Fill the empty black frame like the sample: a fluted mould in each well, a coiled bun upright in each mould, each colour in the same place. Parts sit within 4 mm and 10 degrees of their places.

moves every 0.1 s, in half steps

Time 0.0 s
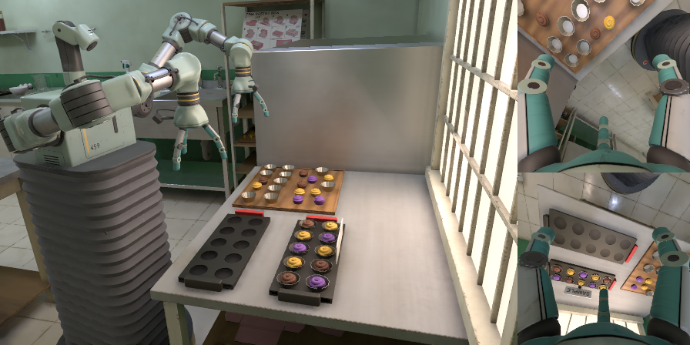C520 R449586516500600500547500588142t500418647i571541647m429541647e403536464 L483583630500600500453500412142t500582647i571459647m429459647e425501664

R496498499 L496496499t500499500i499501500m501501500
R491498494 L495502495t500491500i492505500m508505500
R483498486500502500500 L493510486t500488500i490506500m510506500
R467498473500506500500 L488522471t500489500i490505500m510505500
R450498457500508500500 L485534456t500492500i491505500m509505500
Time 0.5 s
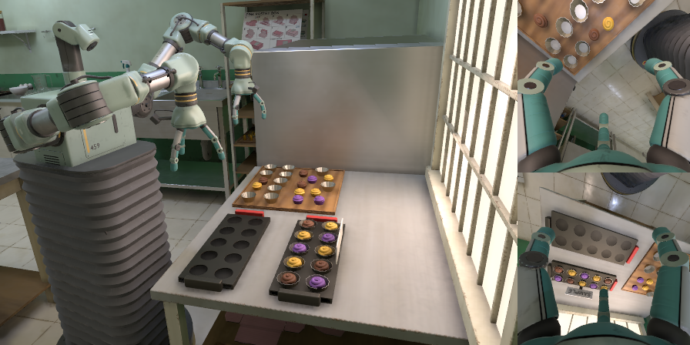C520 R447586514500600500548500588142t500418647i571541647m429541647e401536461 L483585628500600500453500412124t500570647i561465647m439465647e426501663

R433498441500510500500 L483536453t500494500i490505500m510505500
R417498427500512500500 L486530462t500495500i490506500m510506500
R408498421500514500500 L489516477t500495500i491506500m509506500
R405496418500516500500 Lt500493500i490506500m510506500
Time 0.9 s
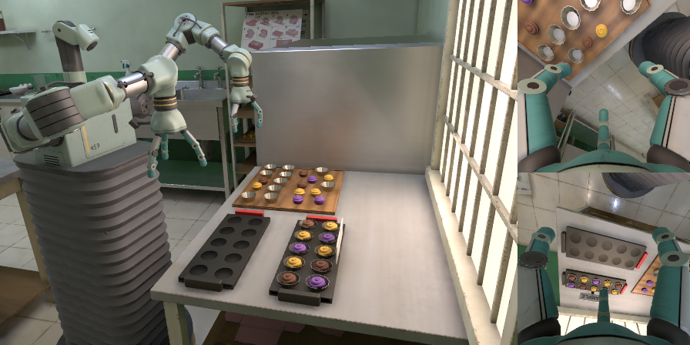C520 R434586502500600500554500584142t500418647i571541647m429541647e390538449 L481591621500600500453500412102t500563647i550471647m450471647e430502661

R405496418500516500500 Lt500492500i490506500m510506500
R405496418500516500500 Lt500492500i490506500m510506500
R405498418500516502500 Lt500492500i496502500m504502500
R405498418500516502500 Lt500492500i496502500m504502500
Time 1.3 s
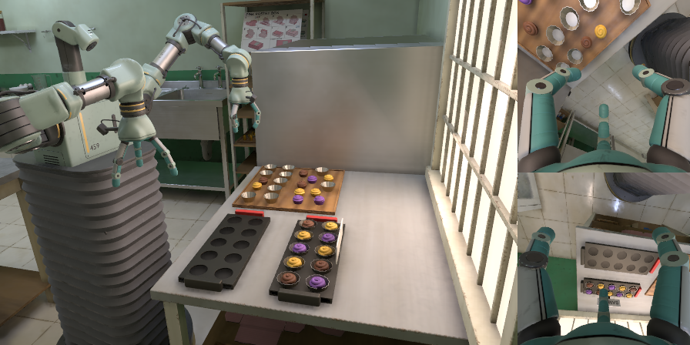C520 R418586488501600500562500578142t500418647i571541647m429541647e372539436 L480592621500600500453500412079t500553647i539478647m461478647e430502661

R407498417500514502500 Lt500492500i496502500m504502500
R405498416500514500500 Lt500500499i498501500m502501500
R407498417500514500500 Lt500493498i488507497m512507497
R405498418500516500500 Lt500496500i499501500m501501500
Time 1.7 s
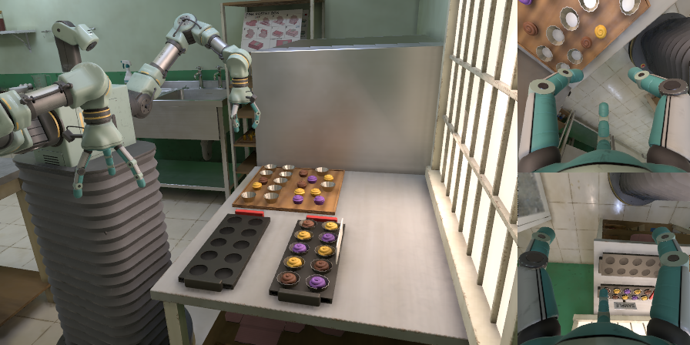C520 R401586473501600500569499572142t500418647i571541647m429541647e349542428 L480592621500600500453500412068t500547646i535480646m465480646e430502661

R413498426500514502500 Lt500495500
R424498437500512502500 Lt500497501
R443498451500510502500
R460498465 Li501499500m499499500
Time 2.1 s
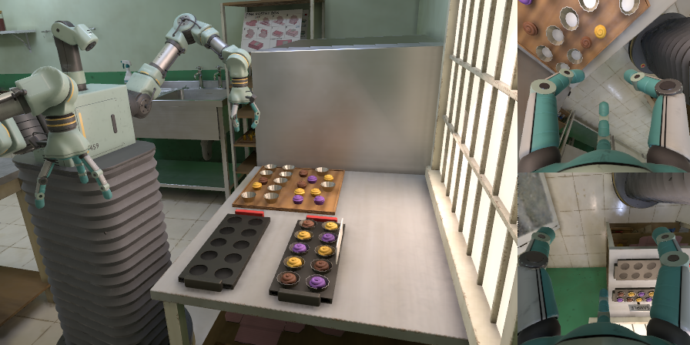C520 R387586461500600501575499567142t500418647i571541647m429541647e329545425 L480591621500600500453500412065t500541647i535480647m465480647e430502661

R477498481500504500500
hold
R496498499
hold
hold
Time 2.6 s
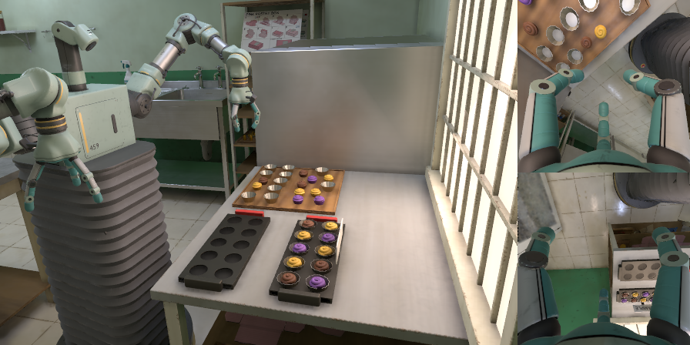C520 R385586458500600501576500565142t500418647i571541647m429541647e325546425 L480592621500600500453500412066t500541647i536479647m464479647e430502661

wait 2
R498496502 L496496501
R496496501
hold
L498496502
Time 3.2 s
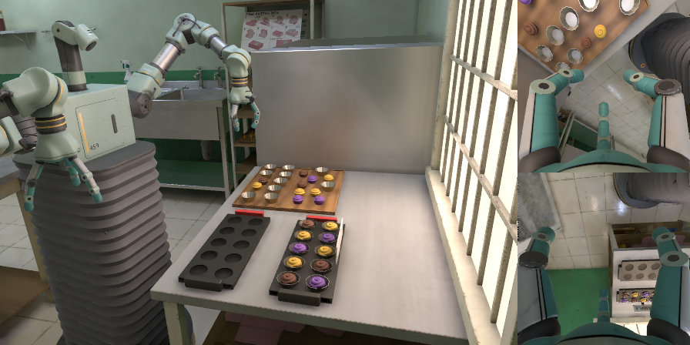C520 R384586458500600501576500565142t500418647i571541647m429541647e325546425 L480591621500600500453500412066t500541647i536479647m464479647e430502661

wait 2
L498498502
L497498503
L496498507500498500500
L495498515500496500500
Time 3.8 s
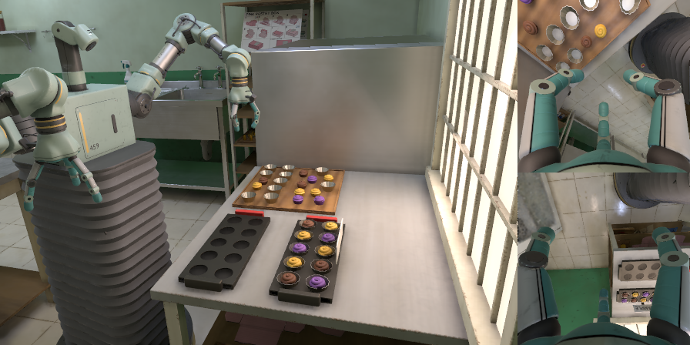C520 R384586458500600501576500565142t500418647i571541647m429541647e325546425 L480591622500600500454500411066t500541647i536479647m464479647e430502661

L494500527498494500500
L490502537498490500500e485518534
L488504547498488500500e482528545
L484508554498486500500e477534552
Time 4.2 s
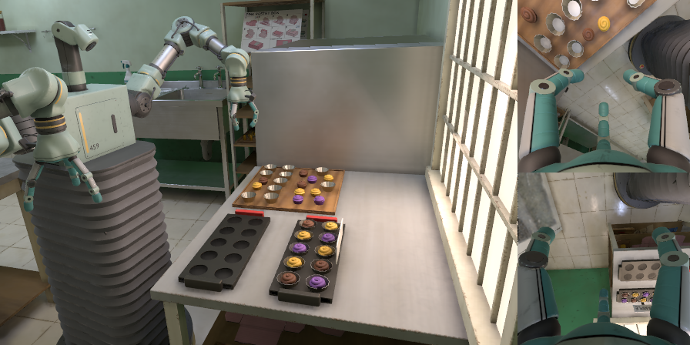C520 R384586458500600501576500565142t500418647i571541647m429541647e325546425 L478592628500600499459499409066t500541647i536479647m464479647e427504666

L482514557496486501500e474540556
L477522559495484503500e473548560
L474530556495482505500e474558562
L473538551493484505500e476568562
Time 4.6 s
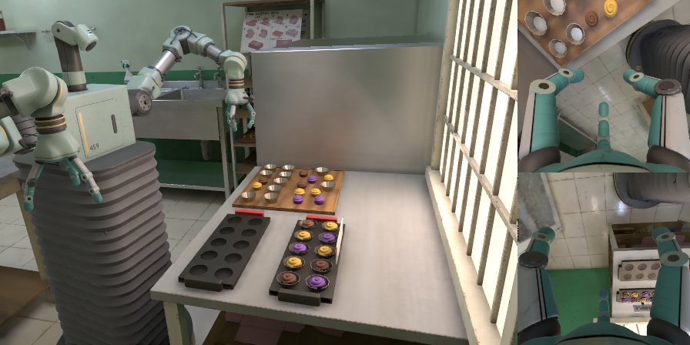C520 R384586458500600501576499565142t500418647i571541647m429541647e325546425 L475596638498600495469495405066t500541647i536479647m464479647e421513678

L472546543492484507500e481578561
L471554533492488507500e486588556
L472560518492490509500e495598550
L474564505492494509500e503602542
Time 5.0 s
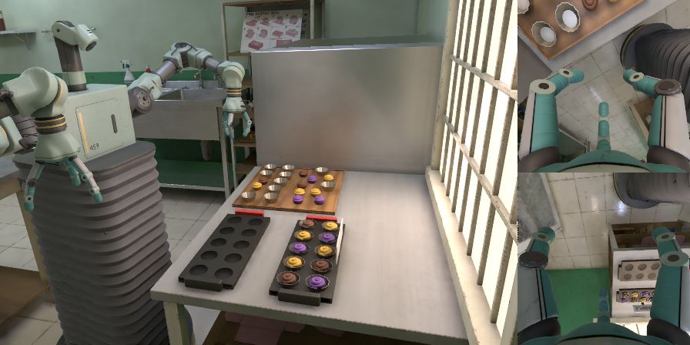C520 R384586458500600501576500565142t500418647i571541647m429541647e325546425 L470607643495599489476488404066t500541647i536479647m464479647e417528688

L480564490494496509500e514606532
L485564474496500507500e524604520
L488562461496504507500e535604508
L492556449497506505500e541600499
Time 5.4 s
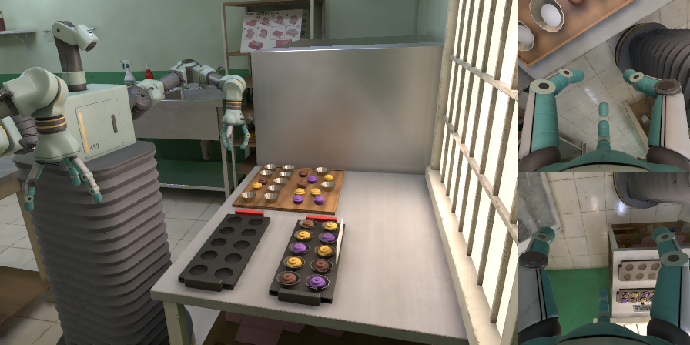C520 R384586458500600501576500565142t500418647i571541647m429541647e325546425 L467618639490598486477484404066t500541647i536479647m464479647e421546693

L498548440499510504500e549594490
L504538433500512500500e560582478
L509530430502514498500
L511522429505514497500
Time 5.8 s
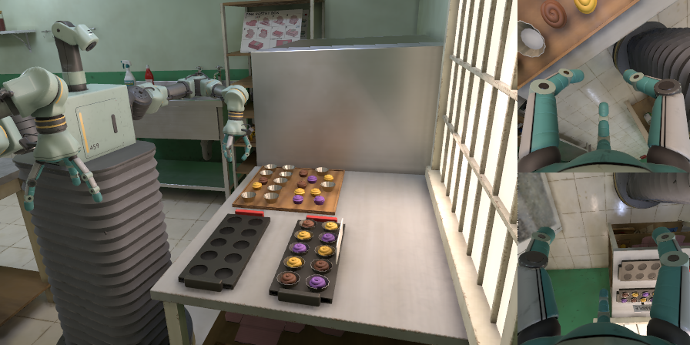C520 R384586458500600501576500565142t500418647i571541647m429541647e325546425 L469626627488598487470484406066t500541647i536479647m464479647e430561690

L513514431507514495500e566550457
L514504434508514491500e563534454
L515496438508514490500e562516450
L516494444508514490500e555510454
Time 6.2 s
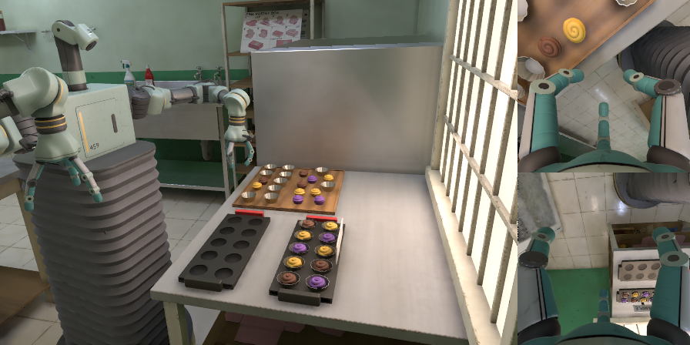C520 R384586458500600501576500565142t500418647i571541647m429541647e325546425 L472627615492599493461491408066t500541647i536479647m464479647e441568682

L515490450508512490500e551506454
L513488458508510490500e544502458
L511488466506508491500e537496463
L510488473506506493500
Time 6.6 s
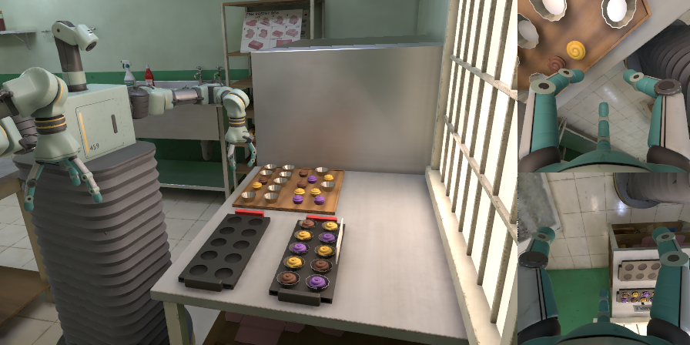C520 R384586458500600501576500565142t500418647i571541647m429541647e325546425 L475626608497600498455497411066t500541647i536479647m464479647e448568675

L506488481504506493500
L503492486
hold
hold
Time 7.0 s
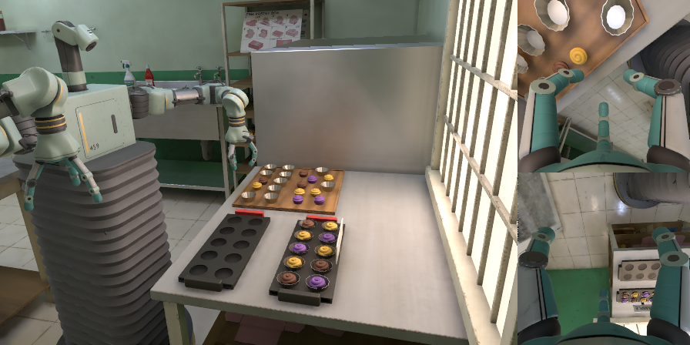C520 R384586458500600501576500565142t500418647i571541647m429541647e325546425 L476625606500600500453500412066t500541647i536479647m464479647e451568672

hold
B502500499
B509500496
B522499490
B536498484
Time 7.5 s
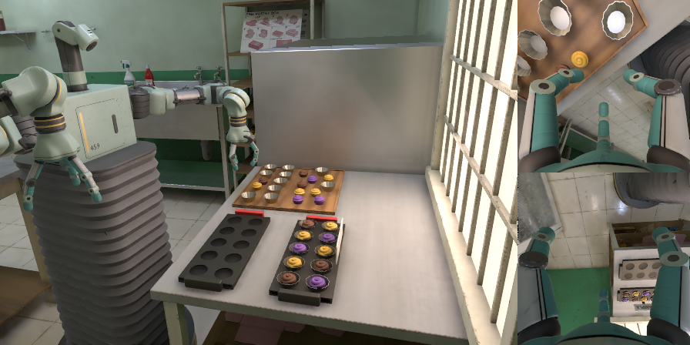C520 R385585457501600500576499564142t500418647i571541647m429541647e327546424 L478624603500600499452500412066t500541647i536479647m464479647e455568669

B545497479
B549497478
L503498497502500500500 B547497479
L493494503 B540497482
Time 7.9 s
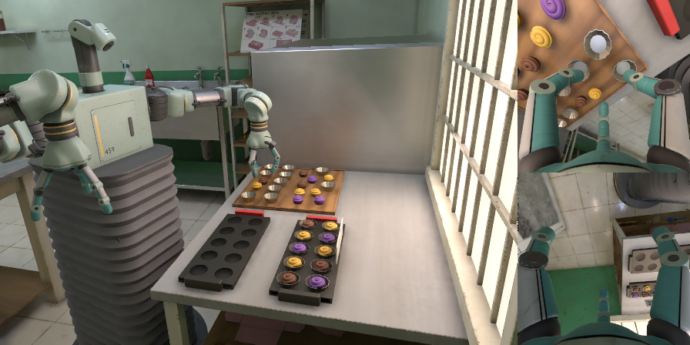C520 R397587443500600501580500560142t500418647i571541647m429541647e334546415 L498625584499600500447500415066t500541647i536479647m464479647e477568652

B527498487
B513499494
R490494508498500500500
hold
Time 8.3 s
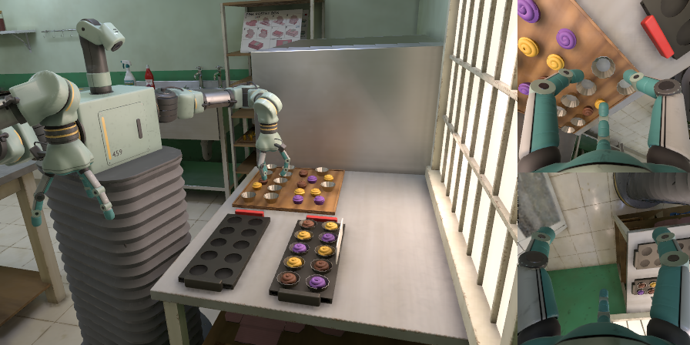C520 R399586439500600501582500558142t500418647i571541647m429541647e336546412 L504624577500600500445500416066t500541647i536479647m464479647e485567646

hold
R505500497
hold
hold
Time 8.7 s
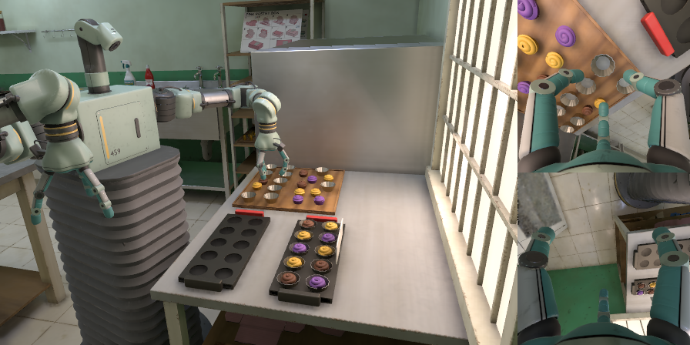C520 R399586439500600500582500558142t500418647i571541647m429541647e337546412 L503625577500600500445500416066t500541647i536479647m464479647e485568645

hold
hold
hold
hold
